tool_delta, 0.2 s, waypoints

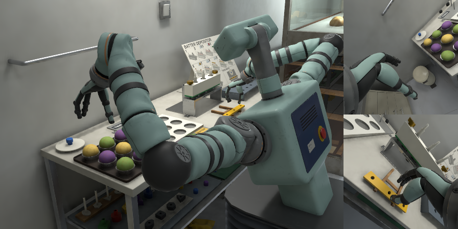R 265 527 1489, 0 100 0, -80 0 60, 37, tips 13 15 104, 20 64 105, 5 64 105. L -203 319 816, 0 100 0, 85 0 -53, 81, tips 13 10 103, 18 -89 104, 3 -90 105. Base. Camera 592, -1 37 93, 100 4 0

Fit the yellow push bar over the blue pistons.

R499500522500500500501t500500500m500499500 L500500500 B500500500
